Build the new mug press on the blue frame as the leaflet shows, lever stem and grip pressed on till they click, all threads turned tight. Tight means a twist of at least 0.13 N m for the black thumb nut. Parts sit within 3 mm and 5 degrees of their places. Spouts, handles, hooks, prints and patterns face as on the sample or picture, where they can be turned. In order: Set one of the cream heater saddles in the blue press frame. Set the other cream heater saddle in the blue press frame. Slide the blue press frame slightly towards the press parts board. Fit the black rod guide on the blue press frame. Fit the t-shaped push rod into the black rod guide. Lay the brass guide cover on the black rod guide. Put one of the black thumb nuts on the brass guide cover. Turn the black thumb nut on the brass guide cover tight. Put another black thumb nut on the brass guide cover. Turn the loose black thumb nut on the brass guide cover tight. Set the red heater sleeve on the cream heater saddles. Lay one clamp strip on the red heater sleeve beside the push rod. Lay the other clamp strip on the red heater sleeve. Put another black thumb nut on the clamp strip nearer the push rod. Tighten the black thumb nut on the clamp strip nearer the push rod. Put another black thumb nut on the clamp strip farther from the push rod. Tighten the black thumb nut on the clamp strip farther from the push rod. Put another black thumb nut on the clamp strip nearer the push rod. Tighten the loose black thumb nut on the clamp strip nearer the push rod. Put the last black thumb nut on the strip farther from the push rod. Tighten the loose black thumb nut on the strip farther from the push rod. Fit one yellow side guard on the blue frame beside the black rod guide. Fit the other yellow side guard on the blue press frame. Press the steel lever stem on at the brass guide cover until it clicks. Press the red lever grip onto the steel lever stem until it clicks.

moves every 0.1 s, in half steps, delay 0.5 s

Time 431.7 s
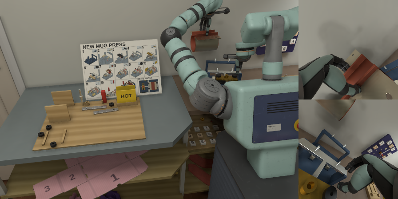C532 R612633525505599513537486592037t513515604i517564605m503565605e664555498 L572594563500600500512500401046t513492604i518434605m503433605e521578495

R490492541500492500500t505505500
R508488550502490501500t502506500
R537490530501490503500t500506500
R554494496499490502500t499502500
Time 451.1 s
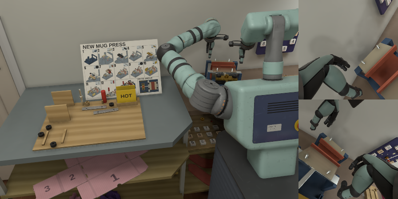C532 R615625534500600500530500595022t513515590i514563591m505537562e680560501 L581625564500600500485500401060t513497604i518425605m504425605e517597500

B458543513
B457543513
B460541513
B465536512
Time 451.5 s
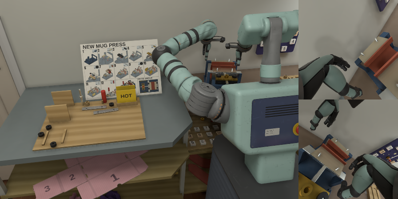C532 R607625526499600500528500596022t513515590i514563591m505537562e671560493 L573625555500600500487500401060t513497604i518425605m504425605e508597490

B471530509
B478522507
B487513504
B496506502
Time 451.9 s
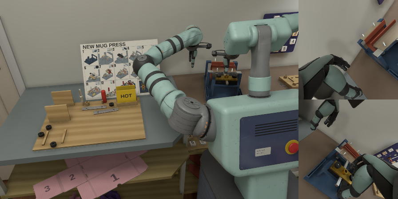C532 R586625505500600500524500597022t513515590i514563591m505537562e652560475 L550625533500600500490500400060t513497604i518425605m504425605e489597466

B501508502
B502518505
B503530509
B504541512
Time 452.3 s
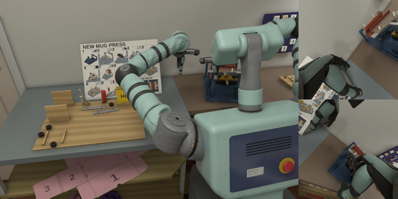C532 R570625489500600500521500598022t513515590i514563591m505537562e638561462 L534625516501600500493500400060t513497604i518425605m504425605e476598447

B504550514
B504556515
B505560517
B505563518
